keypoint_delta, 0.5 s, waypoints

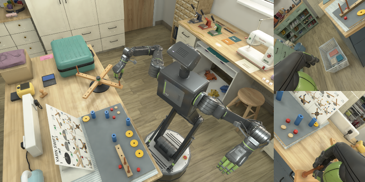R -142 999 1098, -5 100 -3, -73 -6 -68, 0, tips 15 40 124, 24 56 126, 6 52 126, -10 43 56, -22 42 51. L 472 944 395, 0 100 0, 86 0 52, 96, tips 15 12 123, 21 -106 124, 4 -106 125, -13 -107 122, -28 -104 102. Base. Camera 1150, 0 72 69, 100 0 0

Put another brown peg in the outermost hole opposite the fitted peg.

R502508500t501508497i498492497m500499499r500500500l501499501 L499500500500500500500500500 B500500500
